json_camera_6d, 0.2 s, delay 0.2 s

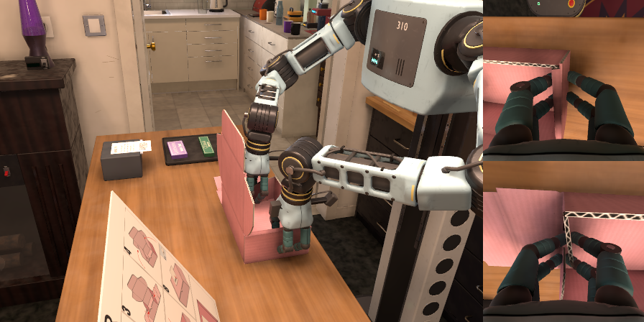R 21 94 1031, -14 90 41, 30 43 -85, 0, tips 17 2 127, 19 15 129, -19 7 126, -19 -7 126. L 98 176 838, -5 81 58, 25 58 -78, 4, tips 19 11 129, 19 -9 128, -19 -10 128, -19 11 128. Base. Camera 570, 1 -89 -45
{"right": {"position": [0.021, 0.094, 1.031], "rotation": [0.943, -0.007, 0.332, 0.302, 0.433, -0.849], "gripper": 0.000, "thumb": [0.017, 0.002, 0.127], "index": [0.019, 0.015, 0.129], "middle": [-0.019, 0.007, 0.126], "ring": [-0.019, -0.007, 0.126]}, "left": {"position": [0.098, 0.176, 0.838], "rotation": [0.966, -0.107, 0.234, 0.252, 0.577, -0.777], "gripper": 0.004, "thumb": [0.019, 0.011, 0.129], "index": [0.019, -0.009, 0.128], "middle": [-0.019, -0.010, 0.128], "ring": [-0.019, 0.011, 0.128]}, "base": [0.000, 0.000, 0.000]}

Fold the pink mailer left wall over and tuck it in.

{"right": {"position": [0.021, 0.097, 1.033], "rotation": [0.942, -0.003, 0.335, 0.302, 0.439, -0.846], "gripper": 0.000, "thumb": [0.018, 0.011, 0.121], "index": [0.019, 0.000, 0.123], "middle": [-0.019, -0.004, 0.120], "ring": [-0.019, 0.005, 0.120]}, "left": {"position": [0.099, 0.180, 0.839], "rotation": [0.969, -0.103, 0.226, 0.246, 0.528, -0.813], "gripper": 0.000, "thumb": [0.019, -0.002, 0.122], "index": [0.019, 0.010, 0.117], "middle": [-0.019, 0.010, 0.117], "ring": [-0.019, -0.012, 0.116]}, "base": [0.000, 0.000, 0.000]}
